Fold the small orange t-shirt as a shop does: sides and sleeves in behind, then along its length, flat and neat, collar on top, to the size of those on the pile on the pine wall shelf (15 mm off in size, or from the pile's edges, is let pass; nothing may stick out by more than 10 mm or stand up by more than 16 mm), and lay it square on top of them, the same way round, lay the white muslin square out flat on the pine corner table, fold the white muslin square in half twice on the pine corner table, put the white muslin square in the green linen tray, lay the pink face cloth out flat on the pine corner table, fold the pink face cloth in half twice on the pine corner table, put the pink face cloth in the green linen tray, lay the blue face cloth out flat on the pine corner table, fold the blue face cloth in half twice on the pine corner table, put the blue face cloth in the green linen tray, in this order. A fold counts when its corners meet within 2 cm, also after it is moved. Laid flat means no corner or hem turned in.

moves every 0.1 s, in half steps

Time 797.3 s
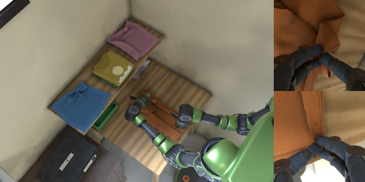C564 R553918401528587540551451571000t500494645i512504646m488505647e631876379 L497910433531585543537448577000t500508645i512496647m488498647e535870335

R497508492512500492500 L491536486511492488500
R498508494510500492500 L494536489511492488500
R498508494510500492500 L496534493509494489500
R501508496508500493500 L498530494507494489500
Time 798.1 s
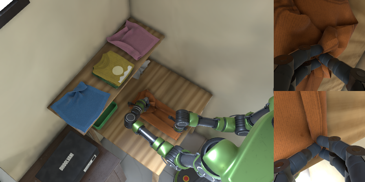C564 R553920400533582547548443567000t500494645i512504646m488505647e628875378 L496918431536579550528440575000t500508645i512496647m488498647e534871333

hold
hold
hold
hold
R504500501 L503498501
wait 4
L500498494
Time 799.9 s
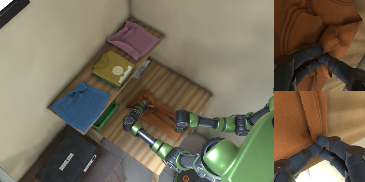C564 R553920400533582547548443567000t500494645i512504646m488505647e628875378 L493918427536579550528440575000t500508645i512496647m488498647e534871331

hold
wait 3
R502498499498500501500t500527483i500479488m500478487 L503498501492500507500t500473482i500522487m500522486
Rt500510493i500494495m500493494 L503498501483500512500t500491493i500504495m500504495
R501496497497500503500t500490500i500512500m500512499 L505498502474500517500t500513499i500484499m500485499
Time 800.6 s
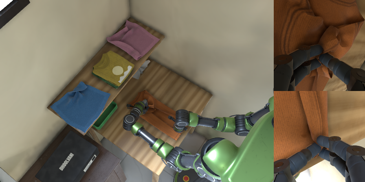C564 R553920400533582546548443567000t500494645i512504646m488505647e628875378 L493918427534581547530443577000t500508645i512496646m488497647e535871331

R501496497497500503500t500482501i500518501m500517500 L505498502471500520500t500521501i500477500m500477500
R501496497497500503500t500479502i500520501m500520501 L505498502470500523500t500525502i500474501m500473500
R501496497497500503500t500486501i500513501m500513501 L503498501470500523500t500515501i500484501m500482501
R501496496497500503500t500495500i500505500m500505500 L503498501472500522500t500505500i500494500m500492500
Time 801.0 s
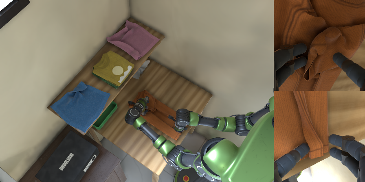C564 R553920400532584545549445568031t500475645i512524647m488524647e629876378 L494919427523592532536462585041t500530645i512472646m488472646e536871333

R501496496495500504500 L503498501471500520500
R498496494t500501500 L504500501471500520500
R498494494497500503500 L504500499471500520500
R495494491497500503500 L503502497473500520500
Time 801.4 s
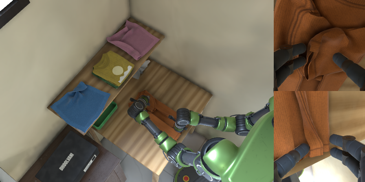C564 R552919399530585543550448569031t500476645i512524647m488524647e629876378 L494919427512598517539480590041t500529645i512472646m488471646e537870336

R494494489497500503500 L501502496475500519500
R494492489495500504500 L500502494477500518500
R494492489 L499502492478500516500
R497490491495500504500 L498500488483500512500
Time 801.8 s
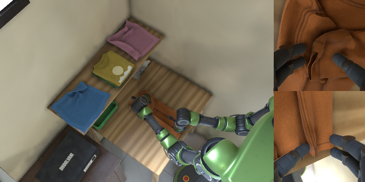C564 R551918397529587541551450570031t500476645i512524647m488524647e629876378 L493920426503600504540495591041t500529645i512472646m488471646e537870339

R497488491493500504500 L496500482488500508500
R497488492491500505500 L493500479
R497486492491500505500 L492500475
R497486492491500505500 L492498475
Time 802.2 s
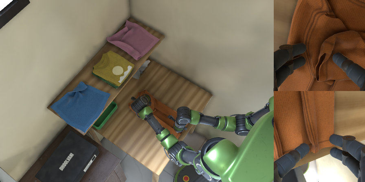C564 R550917396527589537552454572031t500476645i512524647m488524647e629876378 L492920422500600500540500592041t500529645i512472646m488471646e538870339

R497486492492500507500 L492498475
R497486492492500507500 L492498475
R497486492492500507500 L489498474
R496486493492500507500 L489498474
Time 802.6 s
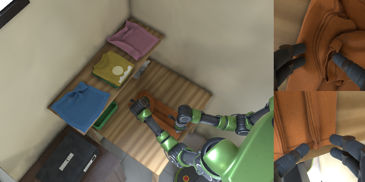C564 R549915395523591533553460574031t500476645i512524647m488524647e629876378 L490920419500600500540500592041t500529645i512472646m488471646e538871336

R496486493492500507500 L491498473
R498486494490500508500 L491496473
R501486497490500508500 L489492474504500499500
R505484502488500508500 L487484473507500496500
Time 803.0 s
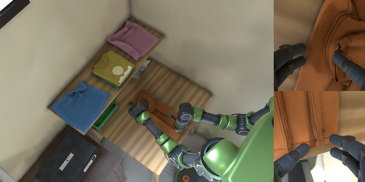C564 R549913394520594528555466576031t500476645i512524647m488524647e630876379 L488920415501600501540499592041t500529645i512472646m488471646e538871334

R509482508486500509500 L486476471510502492500
R513484513483500512500 L483468468514502491500
R515484518481500513500 L483462468518502490500
R517484520481500513500 L482460466519502487500
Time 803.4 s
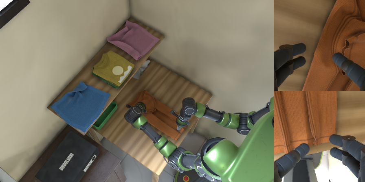C564 R550910396514597519557476579031t500476645i512524647m488524647e633876379 L485915410506599509541490591041t500529645i512472646m488471646e538872331

R518482521481500513500 L482458466519504487500
R518482521482500515500 L482456466519504487500
R517484520482500515500 L483458468519504487500
R513488514487500511500 L488470477
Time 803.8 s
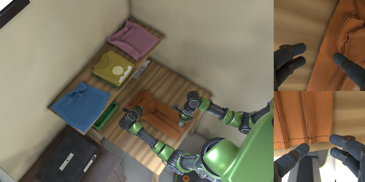C564 R552908399506599510558489581031t500476645i512524647m488524647e636877380 L482908405513597519541477588041t500529645i512472646m488471646e536872328

L493482485508502493500
hold
hold
L502498499500500500500
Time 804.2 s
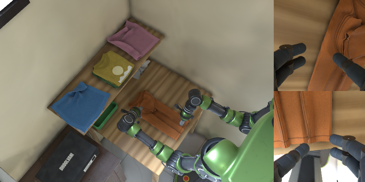C564 R553907400505600507558491581031t500476645i512524647m488524647e637877380 L482907404515597521541474587041t500529645i512472646m488471646e535872327

hold
L504498505
L510498524498502507500
L515496550496506514500
L521496567496508518500
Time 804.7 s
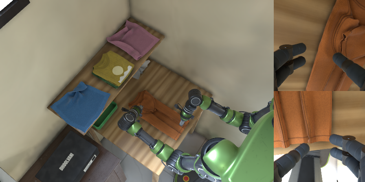C564 R553907400505600507558491581031t500476645i512524647m488524647e637877380 L482907407513597520543476587041t500529645i512472646m488471646e535872329

L522494577494508521500
L523496581494508521500
L523494581495508523500
L523496581495508523500
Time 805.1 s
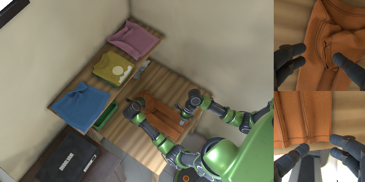C564 R553907400505600507558491581031t500476645i512524647m488524647e637877380 L485907419503599516549484586041t500529645i512472646m488471646e535870335

L523494581495510523500
L523494581494510521500
L523494581496510520500
L523496581496508520500
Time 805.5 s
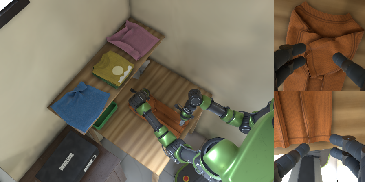C564 R553907400505600507558491581031t500476645i512524647m488524647e637877380 L488906432492599513555493583041t500529645i512472646m488471646e535868342

L524496576496508520500
L519496555497506516500
L511496532
hold
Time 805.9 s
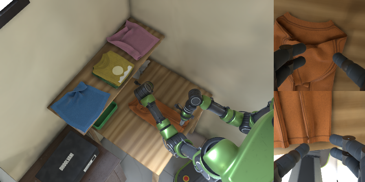C564 R553907400505600507558491581031t500476645i512524647m488524647e637877380 L491906442484598512558499582041t500529645i512472646m488471646e536865349

hold
hold
hold
L512512498493500492500
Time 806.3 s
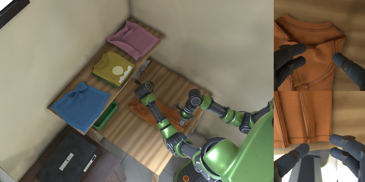C564 R553907400505600507558491581031t500476645i512524647m488524647e637877380 L491906443483598512558500581041t500529645i512472646m488471646e536865349

L521526499484500484500
L529538499477500476500
L531542498475500475500
L523538499481500481500
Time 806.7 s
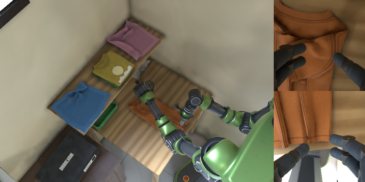C564 R553907400505600507558491581031t500476645i512524647m488524647e637877380 L495911442493600502558502581041t500529645i512472646m488471646e533862353

L514532497
L508528497
R501498497 L503526497
L501526497
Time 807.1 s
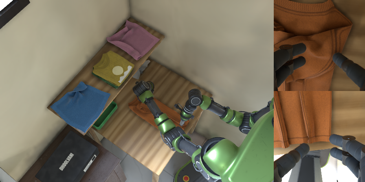C564 R553907400505600507558491581031t500476645i512524647m488524647e637877380 L496916442498600497558503581041t500529645i512472646m488471646e532860355

L502526499
L502524499
L502522499
L501516496
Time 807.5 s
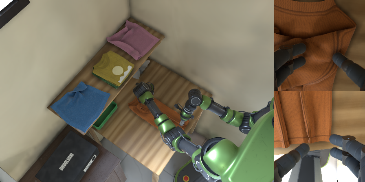C564 R553907400505600507558491581031t500476645i512524647m488524647e637877380 L496920442498600497558503581041t500529645i512472646m488471646e532860356

L497510492
L497504491
L496500489
L496500489
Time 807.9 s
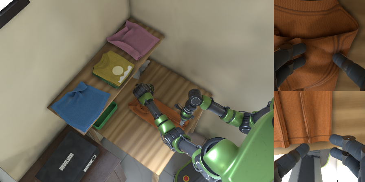C564 R553907400505600507558491581031t500476645i512524647m488524647e637877380 L496922441498600497558503581041t500529645i512472646m488472646e532860355

L496500489
L497500492
hold
Lt500499500
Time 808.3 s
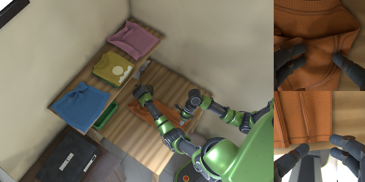C564 R553907400505600507558491581031t500476645i512524647m488524647e637877380 L495922440498600497558503581040t500529645i512472646m488472646e532861354

hold
Lm500501500
hold
Lm500501501
Lt500500501
hold
Lm500499500
hold
hold
Lt500500499
hold
L501500497
hold
Lm500500499
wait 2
R497504499494500502500 L501486497m500499500
R494508500491500505500 L501476497
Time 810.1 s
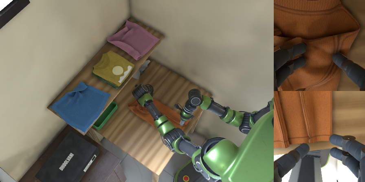C564 R553907400505600507558492581031t500476645i512524647m488524647e637877380 L495922440498600497558503581040t500529645i512472646m488472646e532861354

R492512501488500508500 L504466494
R491514499489500510500 L511464488498500501500
R490514497489500510500 L524466477
R490516497488500508500 L538468464497500503500
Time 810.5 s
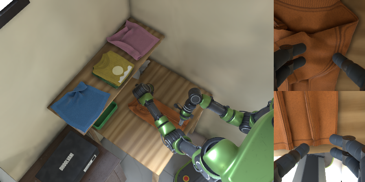C564 R551910400500600500558499581031t500476645i512524647m488524647e638877381 L496917438498600497558504581040t500529645i512472646m488472646e533862352

R490516497490500508500 L550474454495500504500
R488516496490500508500 L557482445493500504500
R487518494490500508500 L562492439493500504500
R487520494490500508500 L563502436491500505500
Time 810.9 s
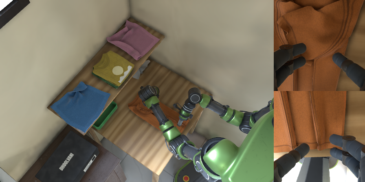C564 R549912399496600495558506581031t500476645i512524647m488524647e638877381 L504914431495600494558507581040t500529645i512472646m488472646e540868345

R487520494490500508500 L564510434491500505500
R489520493490500508500 L558514436489498506500
R492514494 L545512453
hold
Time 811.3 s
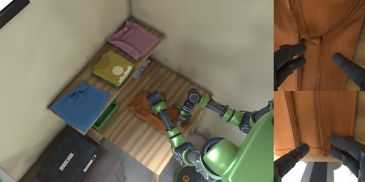C564 R547916398493599489558513581031t500476645i512524647m488524647e638877381 L513915421493599489558513581040t500529645i512472646m488472646e546872337

L511504488
hold
R500500500 L501500497
hold
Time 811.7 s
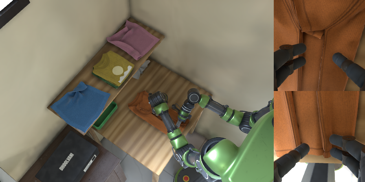C564 R546916398492599489558514581031t500476645i512524647m488524647e638877381 L514916420492599489557514581040t500529645i512472646m488472646e547873336

R502500499
R501506497 L501506497
R501512497 L501512497
R501518497 L501518497
R501520497 L499520498
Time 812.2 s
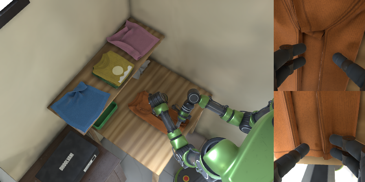C564 R546918398492599489558514581031t500476645i512524647m488524647e638877381 L514917420492599488557514581040t500529645i512472646m488472646e547873336

R501520496 L499520498
R499520498 L501520497
R503514501 L504514501
R506508506 L506508504
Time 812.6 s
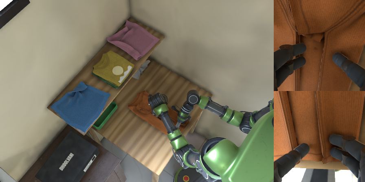C564 R546921398492599489558514581031t500476645i512524647m488524647e638877381 L514921419492599488557514581040t500529645i512472646m488472646e548873335

R510502509 L509502508
R510500511 L510500511
R510498511 L510498511
R510498511 L510498511
